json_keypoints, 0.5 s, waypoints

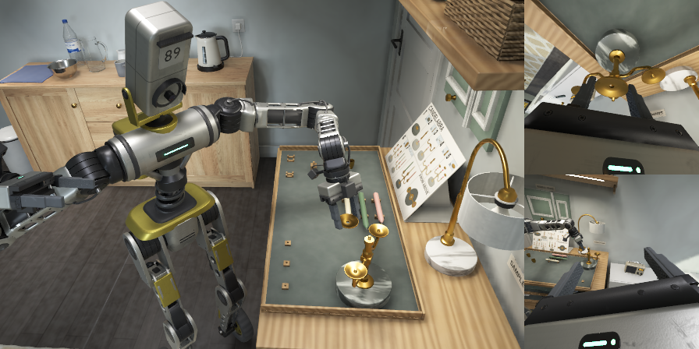R 260 -298 521, 69 72 -7, 69 -63 36, 110. L 499 276 244, 38 -5 -92, 14 99 0, 55. Base. Camera 992 -391 983, -64 50 -58, 64 76 -6
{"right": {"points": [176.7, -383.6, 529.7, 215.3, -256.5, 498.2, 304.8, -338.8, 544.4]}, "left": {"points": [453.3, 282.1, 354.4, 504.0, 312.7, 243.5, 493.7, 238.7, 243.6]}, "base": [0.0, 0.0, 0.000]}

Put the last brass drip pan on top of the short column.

{"right": {"points": [176.9, -383.7, 529.6, 215.4, -256.6, 498.1, 304.9, -338.8, 544.3]}, "left": {"points": [517.6, 284.7, 356.2, 567.1, 316.0, 246.6, 565.8, 251.3, 246.6]}}
